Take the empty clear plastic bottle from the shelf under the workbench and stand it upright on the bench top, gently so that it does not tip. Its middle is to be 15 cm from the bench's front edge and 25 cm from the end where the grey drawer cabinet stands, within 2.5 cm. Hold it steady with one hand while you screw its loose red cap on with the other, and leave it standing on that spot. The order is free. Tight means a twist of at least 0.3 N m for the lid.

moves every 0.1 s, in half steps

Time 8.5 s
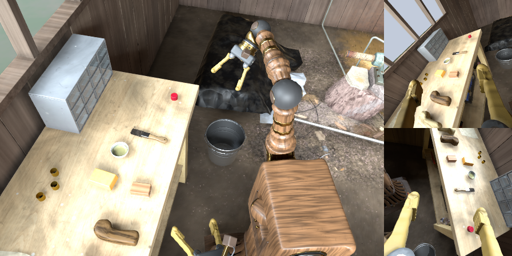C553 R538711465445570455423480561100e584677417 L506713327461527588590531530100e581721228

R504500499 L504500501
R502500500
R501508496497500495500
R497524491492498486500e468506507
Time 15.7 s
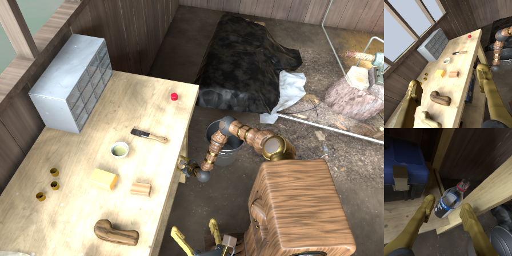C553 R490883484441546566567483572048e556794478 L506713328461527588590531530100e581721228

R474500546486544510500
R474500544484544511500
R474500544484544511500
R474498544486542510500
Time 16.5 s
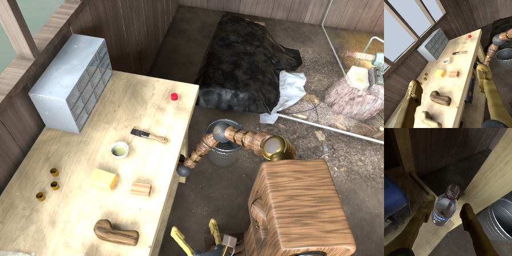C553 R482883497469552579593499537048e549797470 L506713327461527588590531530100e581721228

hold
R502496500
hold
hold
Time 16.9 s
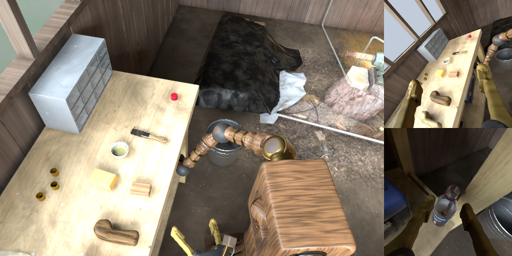C553 R482883498469553579593500536048e549797470 L506713328461527588590531530100e581721228

hold
hold
R506496499
hold
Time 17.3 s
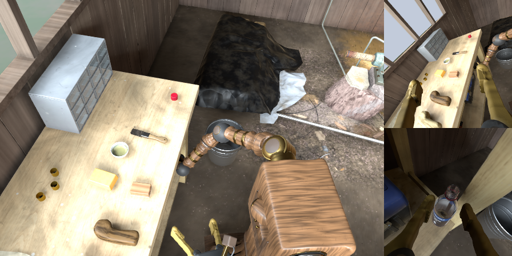C553 R482883498469553579593500536048e549797470 L506713328461527588590531530100e581721228

hold
R504496501
hold
hold
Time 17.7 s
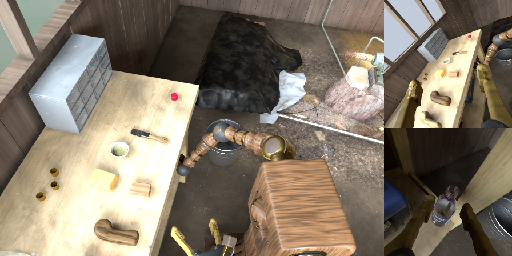C553 R482883498469553579593500536048e549797470 L506713328461527588590531530100e581721228

hold
R499504516
R495510532
R490516549
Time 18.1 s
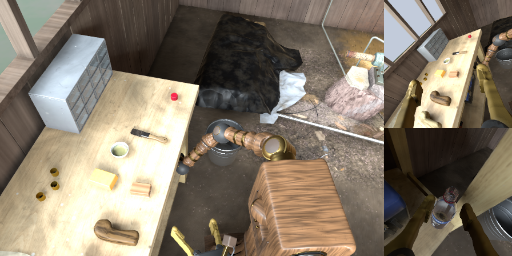C553 R481884501469553579593500536048e549797470 L506713328461527588590531530100e581721228

R489518555
R491516551
R495512540
R498504524
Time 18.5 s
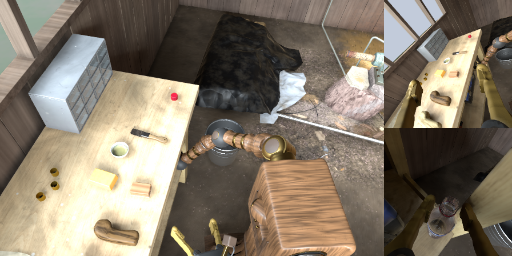C553 R479888510469553579593500536048e548800466 L506713328461527588590531530100e581721228

hold
hold
R506496499500500500478
hold
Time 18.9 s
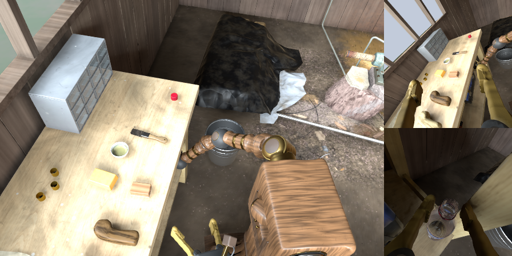C553 R478888511469553579593500536045e547801465 L506713328461527588590531530100e581721228

hold
hold
hold
hold
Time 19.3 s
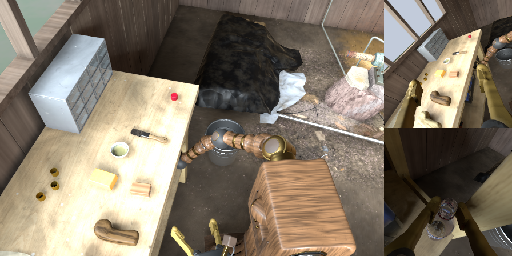C553 R478888511469553579593500536028e547801465 L506713328461527588590531530100e581721228

hold
hold
R502496498
hold
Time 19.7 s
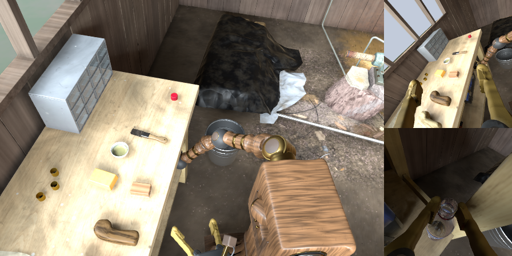C553 R478888511469553579593500536028e547801465 L506713328461527588590531530100e581721228

hold
hold
R508484487
R513472474
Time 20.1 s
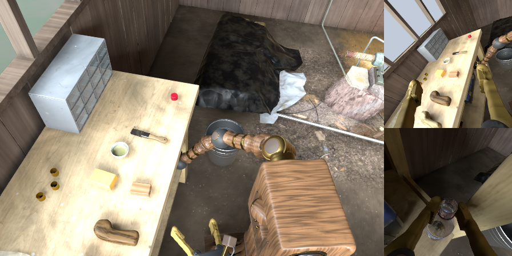C553 R478887509469553579593500536028e547801465 L506713328461527588590531530100e581721228

R521464451
R529468426
R535476401500492500500
R536480386500484500500e507502505
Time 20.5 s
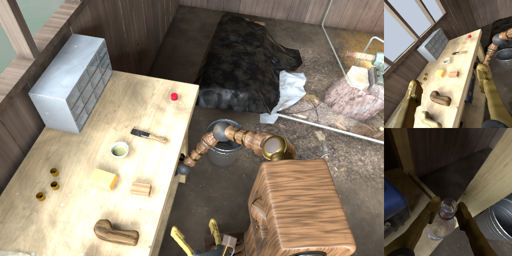C553 R483883496467553578592500539028e549796471 L506713328461527588590531530100e581721228

R536484382500472500500
R534488384500462502500
R531488390500456502500
R531490390500454500500
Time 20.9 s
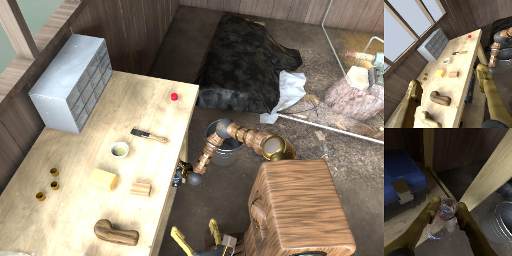C553 R488880477451553569582501558028e553795475 L506713328461527588590531530100e581721228

R529490389502452500500
R529490389502452500500
R529488389500452500500
R529488389500452500500
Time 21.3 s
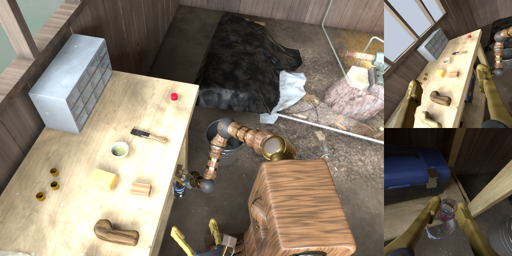C553 R493879457433553552562500578028e554795476 L506713328461527588590531530100e581721228

R527488389500452500500
R527490389500452500500
R527490389500452500500e492512486
R529488389500452500500
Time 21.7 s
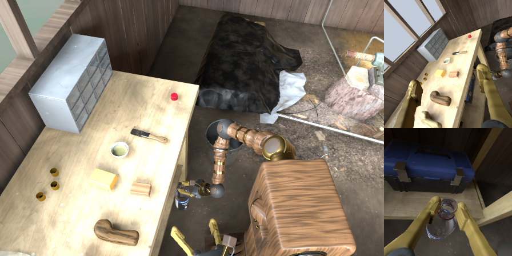C553 R498877438421553532537500593028e554795475 L506713328461527588590531530100e581721228

R529488389500452500500
R529490391500452500500
R526490397500456500500
R524490407500460500500
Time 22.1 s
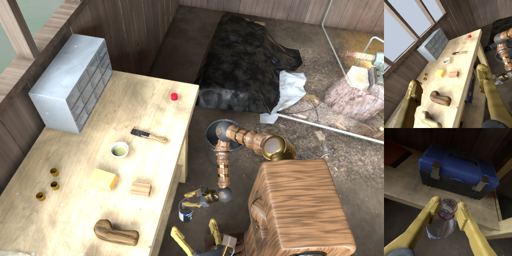C553 R502875420416553509511500599028e552797473 L506713328461527588590531530100e581721228

R519492426500468500500
R515494446500476502500
R509496469500486502500
R507498485500492500500
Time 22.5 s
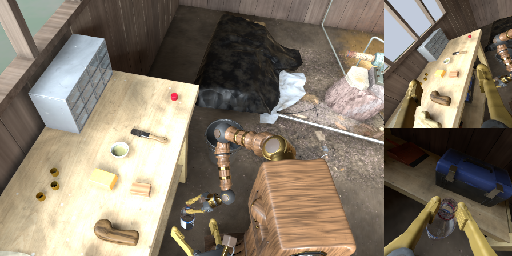C553 R504875411415553498497500600028e551798470 L506713328461527588590531530100e581721228

hold
hold
hold
hold
